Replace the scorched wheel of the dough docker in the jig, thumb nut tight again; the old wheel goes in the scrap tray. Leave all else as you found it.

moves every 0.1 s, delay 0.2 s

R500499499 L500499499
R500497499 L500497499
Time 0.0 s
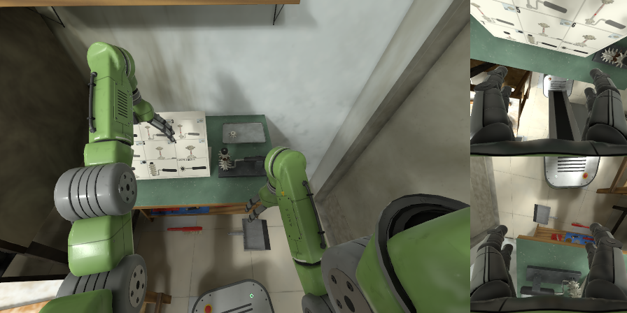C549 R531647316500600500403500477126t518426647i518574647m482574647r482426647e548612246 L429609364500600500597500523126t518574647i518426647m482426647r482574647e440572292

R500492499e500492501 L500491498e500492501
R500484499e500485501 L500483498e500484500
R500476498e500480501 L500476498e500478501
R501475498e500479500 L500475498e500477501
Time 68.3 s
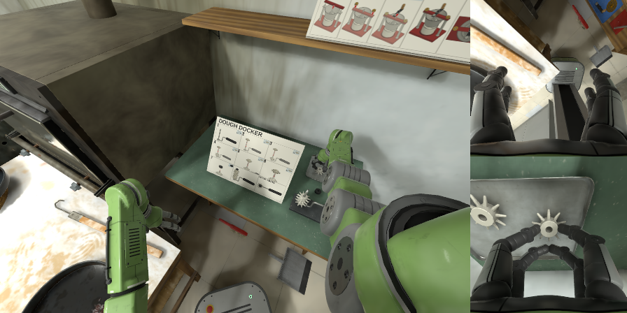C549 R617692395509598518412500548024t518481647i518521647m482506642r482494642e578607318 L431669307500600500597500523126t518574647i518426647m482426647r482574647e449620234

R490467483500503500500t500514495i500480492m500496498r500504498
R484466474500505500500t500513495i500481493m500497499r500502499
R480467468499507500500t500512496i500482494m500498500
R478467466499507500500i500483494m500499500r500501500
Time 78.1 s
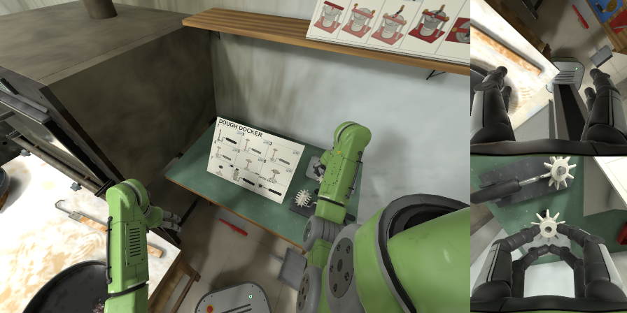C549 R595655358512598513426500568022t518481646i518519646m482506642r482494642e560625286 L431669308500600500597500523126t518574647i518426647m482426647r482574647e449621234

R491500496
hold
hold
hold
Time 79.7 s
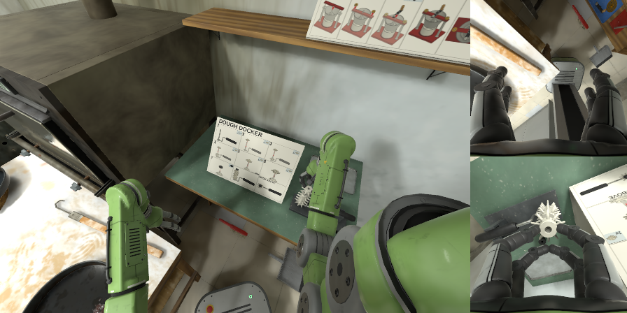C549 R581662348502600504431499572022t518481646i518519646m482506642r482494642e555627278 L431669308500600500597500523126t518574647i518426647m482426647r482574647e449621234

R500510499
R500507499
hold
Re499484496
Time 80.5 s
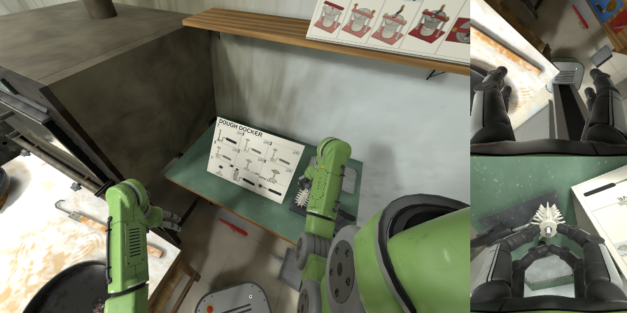C549 R581668348502600504431499572022t518481646i518519646m482506642r482494642e554631277 L431669308500600500597500523126t518574647i518426647m482426647r482574647e449621234

R500499499500499500500t500504499i500494498m500498499r500502499
Rt500499500i500501500m500501500r500499500
hold
R500499498500501500500t500498500i500502500m500502500r500498500
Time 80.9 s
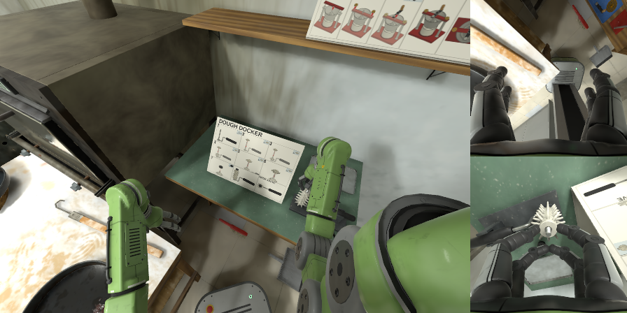C549 R581668348502600504430499571023t518481646i518520646m482507642r482494642e554631277 L431669308500600500597500523126t518574647i518426647m482426647r482574647e449621234

R499499499500500500500t500497500i500502500m500502500r500498500
R499497499t500494500i500506500m500509501r500491501
R500487499t500486500i500512500m500519503r500481503
R501476499t500484500i500515500m500525504r500475504
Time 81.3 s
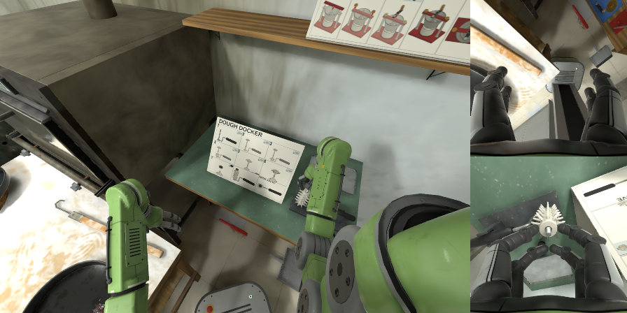C549 R581668348502600504430499571029t518478646i518522646m482509642r482491642e554630277 L431669308500600500597500523126t518574647i518426647m482426647r482574647e449621234

R506472504500495500500t500483500i500517500m500526503r500474503
R512474509499488500500t500483500i500518500m500523502r500476502
R521485516499478499500t500490500i500512500m500516500
R527498522499469499500m500509500r500491500
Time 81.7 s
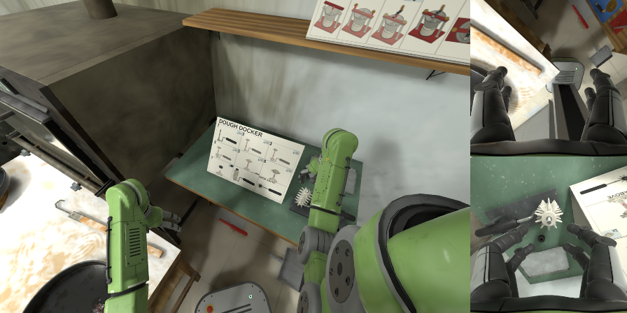C549 R583658350502600504426499567065t518458646i518539647m482536646r482464646e555625280 L431669308500600500597500523126t518574647i518426647m482426647r482574647e449621234

R525509524499466500500
R521514524499466499500
R516518522500465499500
R513521520500465499500
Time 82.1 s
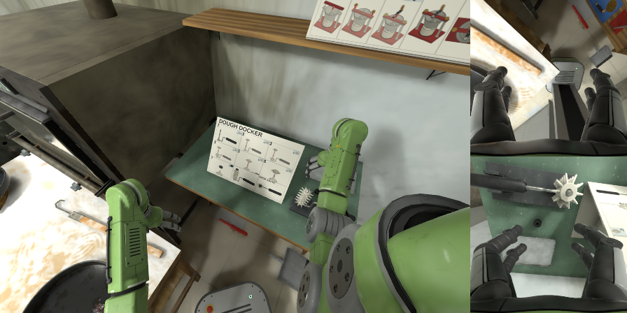C549 R593659359501600502404500528081t518451646i518548647m482548647r482452647e561619289 L431669308500600500597500523126t518574647i518426647m482426647r482574647e449621234

R511522518500465500500
R510522517500465500500
R509523513501465500500
R508524508501466500500
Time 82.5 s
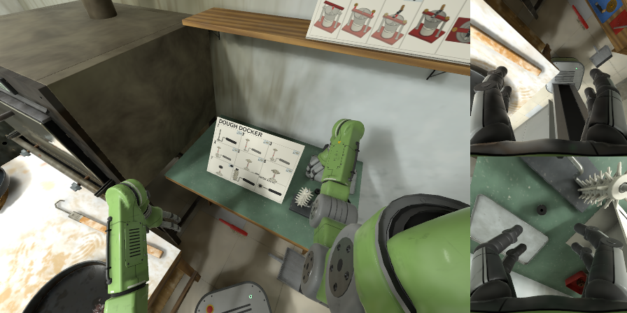C549 R599668368500600500403500476081t518451646i518548647m482548647r482452647e566617298 L431669308500600500597500523126t518574647i518426647m482426647r482574647e449621234

R505524500501466499500
R501524493501465499500
R497524485501466500500
R495523481501470500500
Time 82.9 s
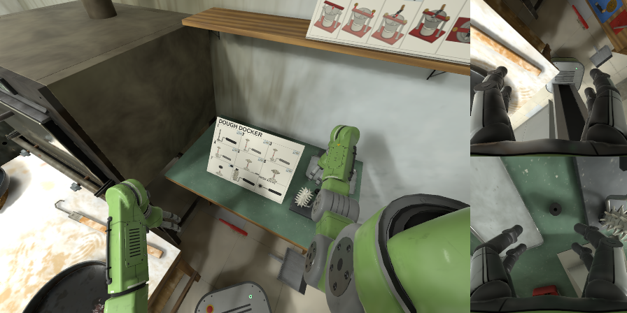C549 R602679370500600499428499430081t518451646i518548647m482548647r482452647e568617301 L431669307500600500597500523126t518574647i518426647m482426647r482574647e449621234

R495517483501477500500
R496510487500485500500
R498505493500493500500
R499502497
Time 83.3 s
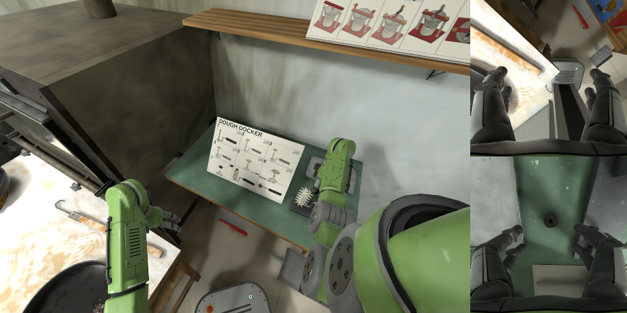C549 R601687364499600500461500408081t518451646i518548647m482548647r482452647e567622296 L431669308500600500597500523126t518574647i518426647m482426647r482574647e449621234

hold
hold
R499506499t500504500i500497500m500498500r500503500
R499513500500501499500t500509500i500492500m500492500r500508500
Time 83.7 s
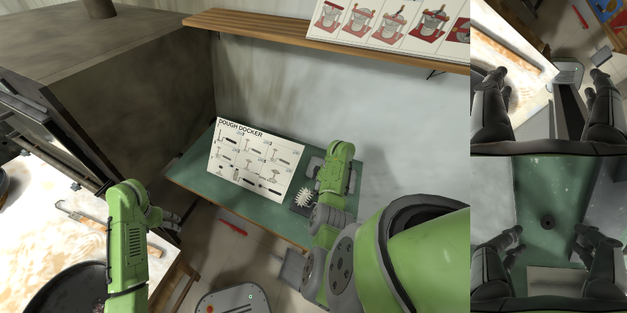C549 R600689363499600500465500406081t518451646i518548647m482548647r482452647e566623294 L431669308500600500597500523126t518574647i518426647m482426647r482574647e449621234

R499516500t500512500i500488500m500488500r500512500
R499514500t500510500i500488500m500488500r500512500
R499510499t500511500i500488500m500488500r500512500
R499507498t500511500i500488500m500488500r500512500
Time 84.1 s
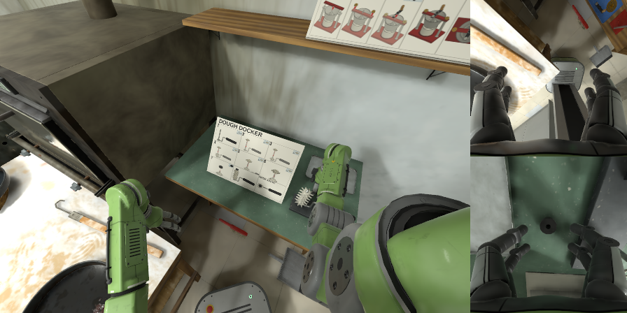C549 R600694363500600499464499407062t518461646i518540647m482540647r482460647e566624295 L431669308500600500597500523126t518574647i518426647m482426647r482574647e449621234

Rt500512500i500488500m500488500r500512500
R499500499t500512500i500488500m500488500r500512500
R499499499t500503500i500495499m500495499r500505499
Rt500511496i500482494m500482494r500518494
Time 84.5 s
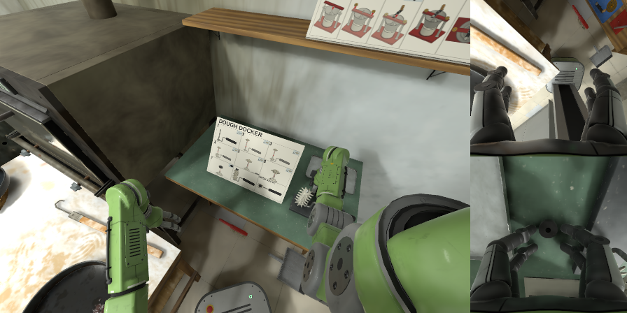C549 R600697363500600500464500407034t518475647i518526647m482526647r482475647e566625295 L431669308500600500597500523126t518574647i518426647m482426647r482574647e449621234

Rt501500500i500499500m500496500r500504500
Rt500508497i500490497m500491497r500509497
Rt500519493i500475490m500482492r500518492
R500497499t500528486i500462479m500469481r500531481
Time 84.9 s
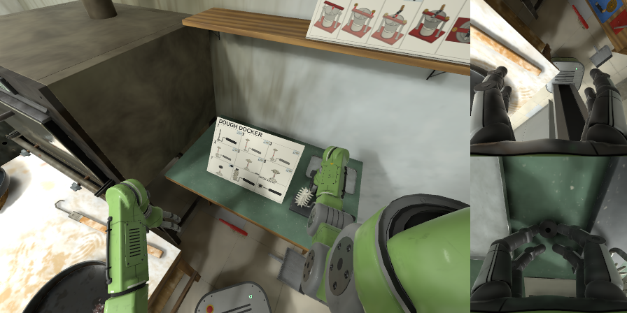C549 R600697363500600500464500407026t518479646i518521646m482514645r482486645e566625295 L431669308500600500597500523126t518574647i518426647m482426647r482574647e449621234

R499488499501499500500t500527487m500475485r500524485
R499478498501497500500t500528487i500461479m500477487r500522487
R497468497500491500500t500527487
R495462497499484500500m500478487
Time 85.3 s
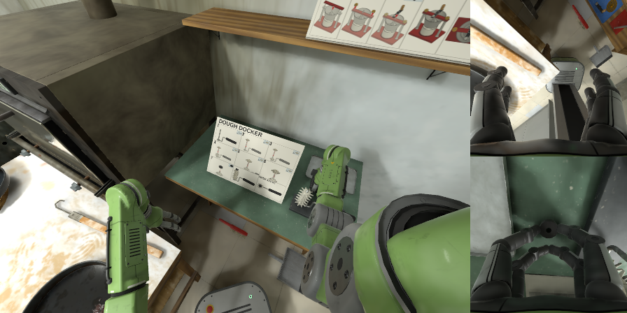C549 R600694363500600500465500406022t518481645i518520646m482505640r482495640e566625294 L431669307500600500597500523126t518574647i518426647m482426647r482574647e449621234

R492460496499475500500
R491460495500468500500
R490462492499466500500t500526488i500462480m500479488r500521488
R490466490499466500500
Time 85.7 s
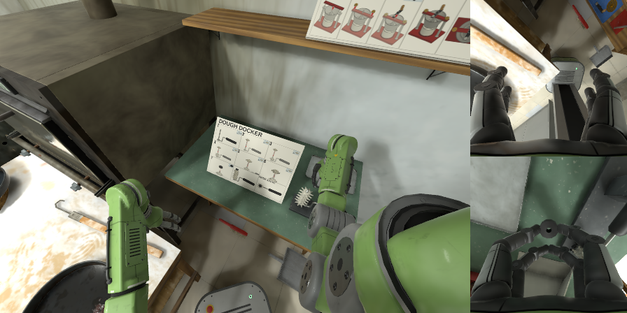C549 R598678362500600501494501400022t518482645i518520646m482505641r482495641e564621293 L431669308500600500597500523126t518574647i518426647m482426647r482574647e449621234

R489472486499466500500
R488477482499466500500t500525489i500463481m500480488r500520488
R486482479499465500500t500524489i500464482m500481489r500519489
R485487478499465500500t500523490i500465483m500482490r500518490
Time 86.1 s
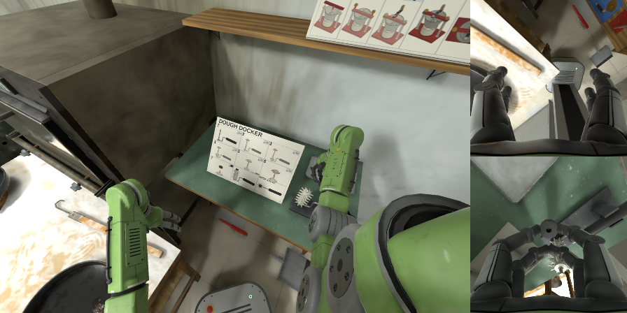C549 R593665358501600501543500410022t518482646i518520646m482505641r482495641e562615289 L431669308500600500597500523126t518574647i518426647m482426647r482574647e449621234

R482490477499465500500i500466483m500483490
R480492476499466501500t500522490i500467484m500484491r500517491e489499479
R477495478499469501500r500516491e489503480
R476497481499472500500t500521491i500468485m500485492r500516492e489504482
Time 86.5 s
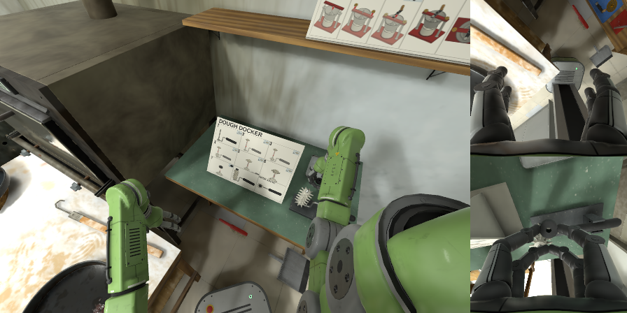C549 R586659349501600501582500443023t518481646i518520646m482505641r482495641e557612280 L431669308500600500597500523126t518574647i518426647m482426647r482574647e449621234

R481499485499479500500e492505487 Le500499500
R487500490499486500500
R494500495
R498500498499498501500i500469486m500486492r500515492
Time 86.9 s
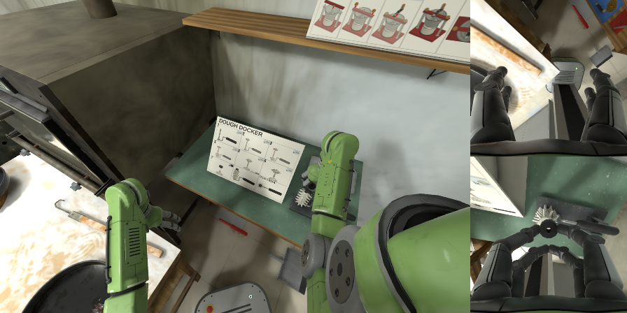C549 R578658342501600501597499477023t518481646i518520646m482505642r482494642e552614271 L431668308500600500597500523126t518574647i518426647m482426647r482574647e449620235

hold
Rt500520492i500470487m500486493r500514493
hold
Rm500487493
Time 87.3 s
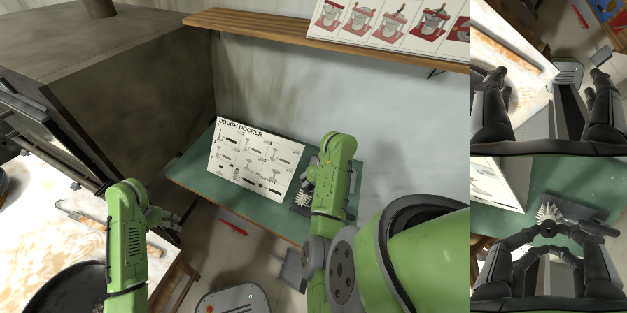C549 R576658341500600500598500480023t518481646i518520646m482505642r482494642e551613270 L431668308500600500597500523126t518574647i518426647m482426647r482574647e449620234

R500501498t500519492i500471487m500488493r500513493
R500506499t500519493i500472488m500489494r500512494
R500508499t500518493i500473488r500511494
R501508500i500474489m500490495r500511495
R500507499t500517493i500475489m500491495r500510495
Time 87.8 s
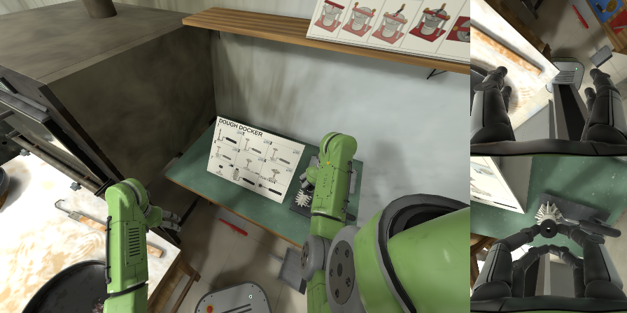C549 R577659341500600500598500480023t518481646i518520646m482505642r482494642e552614270 L431668308500600500597500523126t518574647i518426647m482426647r482574647e449620234

R500506498i500476490m500491496r500509496
R498504499500513500500t500516494m500492496r500508496
R495501501500536500500
R494500503500552500500
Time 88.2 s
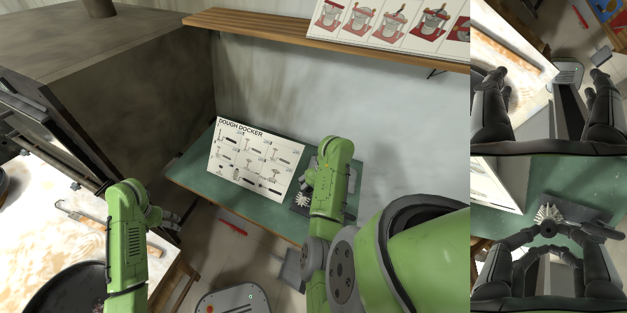C549 R577662341500600500598500480023t518481646i518520646m482506642r482494642e551616270 L431668308500600500597500523126t518574647i518426647m482426647r482574647e449620234

R494500505500557500500
R495500506500558500500i500477491m500493496
R497500506501558500500
R498500506501558500500e502506506
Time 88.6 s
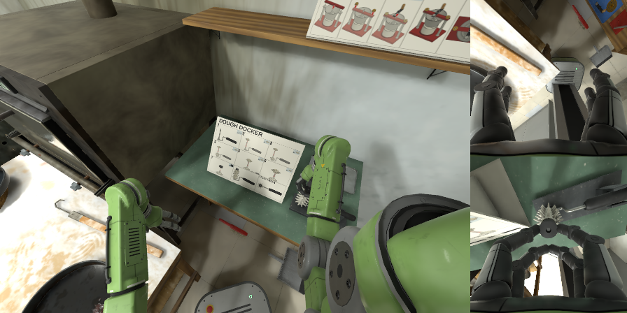C549 R574663343500600500564500423023t518481646i518520646m482506642r482494642e552620272 L431668308500600500597500523126t518574647i518426647m482426647r482574647e449620234

R500500507500557501500e502500506
R502500507500557501500e503500508 Le500499500
R504500506500558501500i500476490m500491496r500509496
R505500505501558500500e503502506
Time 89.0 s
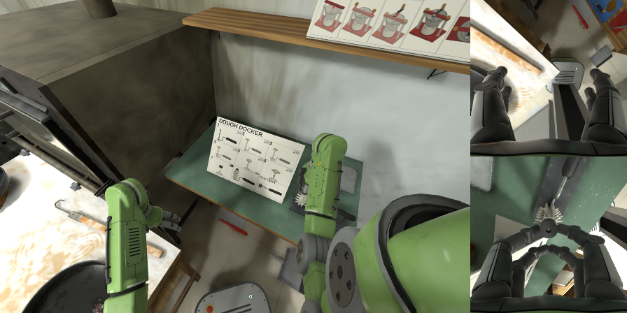C549 R573663346500600501482501402023t518481646i518520646m482506642r482494642e552622275 L431669308500600500597500523126t518574647i518426647m482426647r482574647e449620234

R507500504501558500500
R508500502500558501500e503502505
R508500501500558501500e503500504
R508500499500558500500e502500501
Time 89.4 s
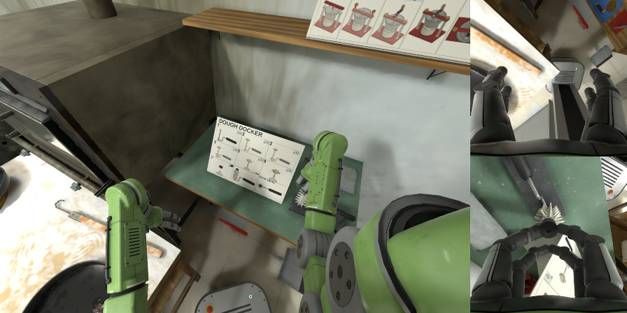C549 R576663349500600502413501450023t518481646i518520646m482506642r482495642e553624278 L431669308500600500597500523126t518574647i518426647m482426647r482574647e449620234

R508500497500558500500e502501499
R508500495501557500500e502501498
R507500494501557500500t501516494i500477491m500492496r500508496e501501497
R506500492500558500500e501501497
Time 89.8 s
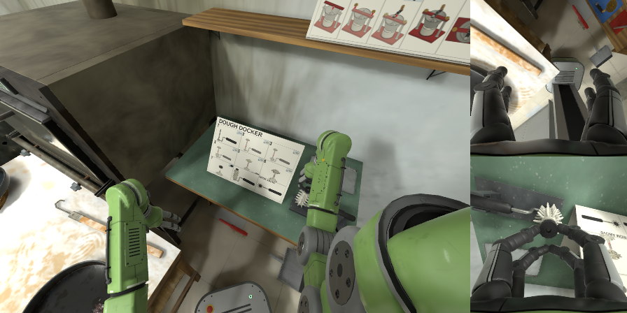C549 R579663349501600501406500535023t518481646i518520646m482506642r482495642e554624279 L431669308500600500597500523126t518574647i518426647m482426647r482574647e449620234

R504500491500558501500e500500496
R502500491501558501500e499501495
R500500491501557500500e498501494
R498500491500558500500e497500494
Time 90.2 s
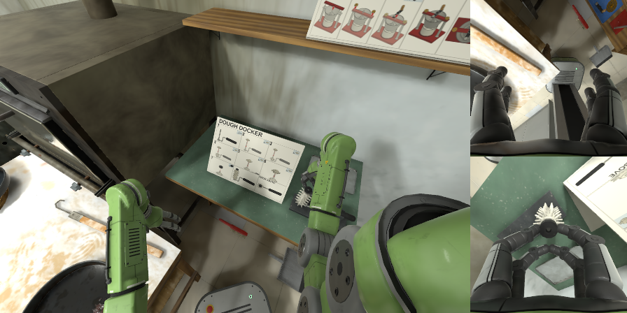C549 R582664346501600501467500594023t518481646i518520646m482506642r482495642e555624277 L431669308500600500597500523126t518574647i518426647m482426647r482574647e449620234

R497500491500558500500e497499493 Le500504501
R497500493500544500500e498500495
R498500496500521500500e499501499
R499500499500506500500e500500499
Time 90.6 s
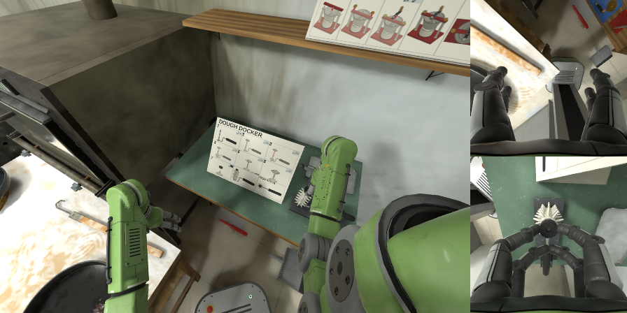C549 R581664343501600500551499586023t518481646i518520646m482506642r482495642e554625275 L431670308500600500597500523126t518574647i518426647m482426647r482574647e449621234

R500500499
hold
Rt500515494r500507497
R500500499500499500500t500508497i500488496m500496498r500504498
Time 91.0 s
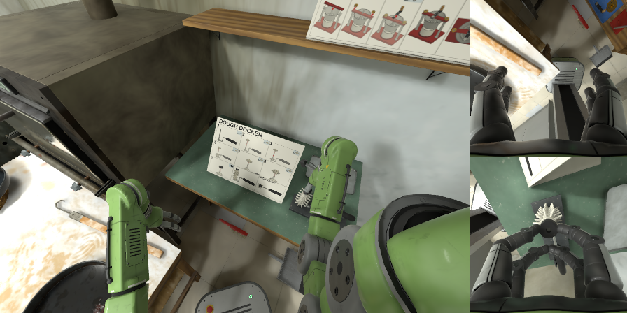C549 R581664342501600500566500575023t519481646i518520646m482506642r482495642e553625274 L431669308500600500597500523126t518574647i518426647m482426647r482574647e449621234

R500500499500498500500t500501500i500499500m500499500r500501500
R500500499500496500500t500499500i500501500m500501500r500499500
R501500500500492500500t500498500i500501500m500502500r500498500
R502500502500479500500t500498500i500501500m500502500r500498500
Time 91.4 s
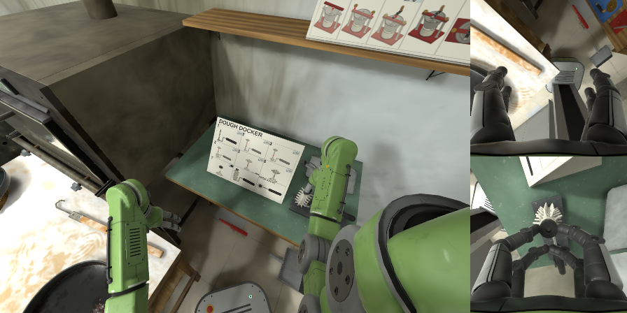C549 R581664342501600500565500576025t518480646i518521646m482507642r482494642e554624274 L431669308500600500597500523126t518574647i518426647m482426647r482574647e449621234

R503499505500460500500t500497500i500502500m500503500r500497500
R502499506500447500500t500494500i500506500m500512502r500488502
R501499507500444500500t500495500m500514503r500486503
R499499507500443500500t500498500i500502500m500512503r500487503
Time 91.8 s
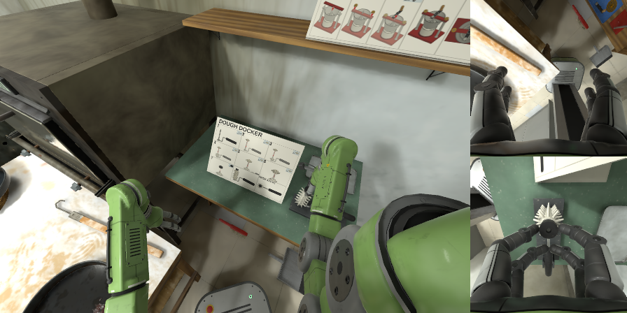C549 R582664344501600500536500593030t518477647i518523647m482509642r482492642e554623275 L431669308500600500597500523126t518574647i518426647m482426647r482574647e449621234

R497499507501443500500i500499500m500508502r500492502
R495499506501443500500t500501500r500495501
R494499505500444500500m500503501r500497501
R493499504500443500500
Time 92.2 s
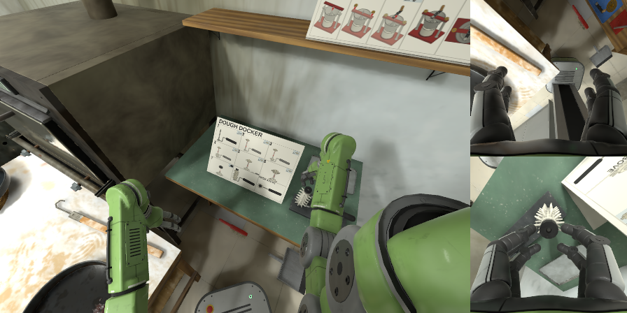C549 R582664347501600500453500588038t518473647i518527647m482523646r482477646e554619277 L431669308500600500597500523126t518574647i518426647m482426647r482574647e449621234

R492499503500443500500
R491499500500443499500
R491499498500444499500
R492499496500443500500e497498496
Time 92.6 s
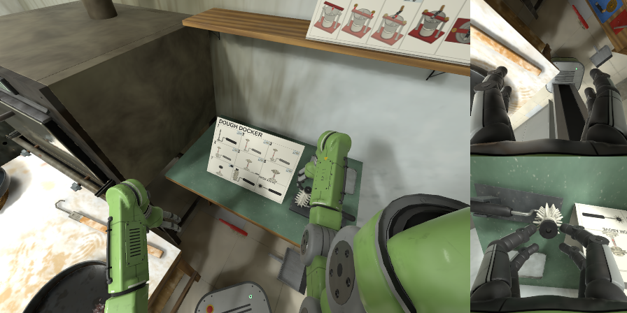C549 R579664350500600500402500521036t518474647i518526647m482526647r482474647e554615278 L431669308500600500597500523126t518574647i518426647m482426647r482574647e449621234

R492499495500443500500e497502496
R493500494500444500500e497504495
R494499493500443500500e497503494
R496499491500443500500e498502493
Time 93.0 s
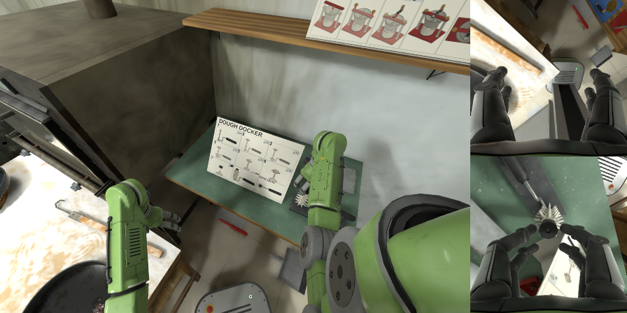C549 R575664349501600500420501440036t518474647i518526647m482526647r482474647e552614276 L431669308500600500597500523126t518574647i518426647m482426647r482574647e449621234

R498499491500444500500e498502493
R500500490500443499500e498503493
R502499490500443499500e499504494 Le500500500
R504499491500443500500e500501495
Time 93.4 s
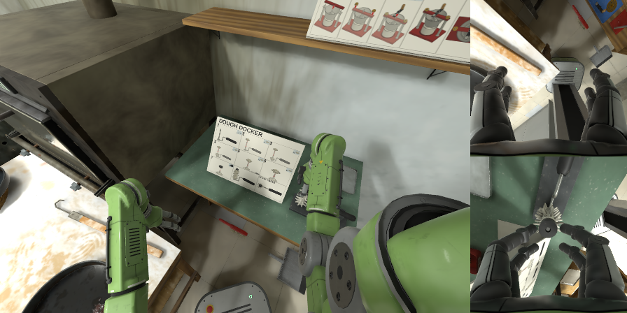C549 R573663346500600501493501400036t518474647i518526647m482526647r482474647e551614272 L431668308500600500597500523126t518574647i518426647m482426647r482574647e449621234

R505500492499443500500e500500496
R506500494500443499500e500502498 Le500499500
R507500495500443500500e501499498
R506499496500456500500e501497499
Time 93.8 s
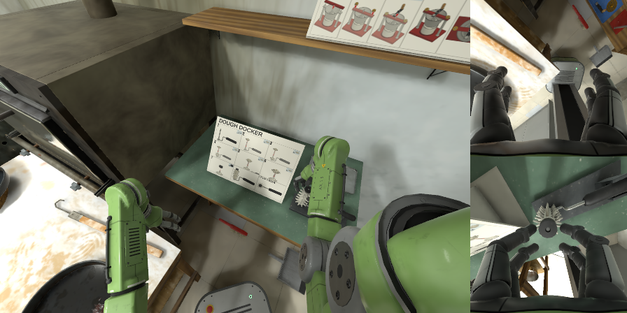C549 R575663342500600501572500430036t518474647i518526647m482526647r482474647e551615270 L431668308500600500597500523126t518574647i518426647m482426647r482574647e449620234

R503499497500479500500
hold
hold
Rt500503500i500497500m500497500r500503500
